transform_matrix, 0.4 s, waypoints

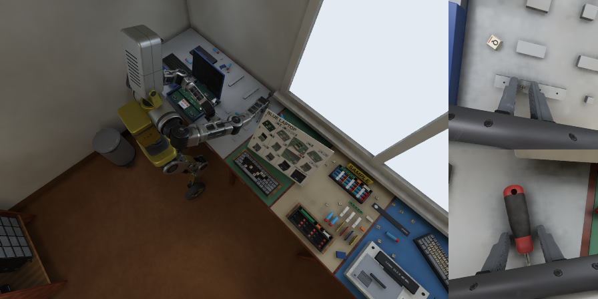R 684 -185 19, 43 20 -88, 41 -91 0, 44. L 348 -52 23, 21 2 -98, 7 -100 0, 20. Base. Camera -53 -726 1268, 23 34 -91, 79 -61 -2
right matrix: 0.802 0.414 0.431 0.684 0.364 -0.910 0.197 -0.185 0.474 -0.001 -0.881 0.019; gripper: 0.044
left matrix: 0.975 0.072 0.209 0.348 0.070 -0.997 0.019 -0.052 0.210 -0.004 -0.978 0.023; gripper: 0.020
base: 0.000 0.000 0.000

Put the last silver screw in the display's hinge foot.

right matrix: 0.802 0.414 0.431 0.684 0.364 -0.910 0.196 -0.184 0.473 -0.001 -0.881 0.017
left matrix: 0.975 0.073 0.210 0.348 0.070 -0.997 0.019 -0.052 0.210 -0.004 -0.978 0.021
